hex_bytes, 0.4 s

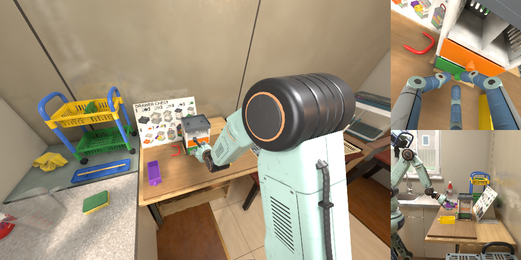R 19 544 521, -26 56 79, 96 6 28, 20, tips 0 -18 146, 15 9 146, -16 9 146. Base. Camera 653, 0 61 79, 100 0 0

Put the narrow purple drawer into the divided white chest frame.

6FF41F73782C7F57B7D99800800800800800800800800800800800800
